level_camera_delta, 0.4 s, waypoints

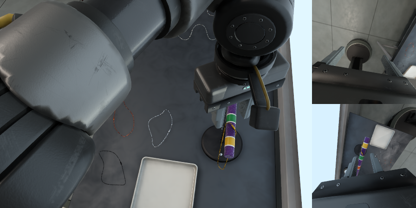R 78 396 228, 0 100 0, -95 0 -32, 37. L -530 475 507, 0 100 0, 98 0 -20, 110. Camera 713, -9 83 54, 99 11 0

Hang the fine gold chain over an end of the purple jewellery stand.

R450469510500500500521 L500500500
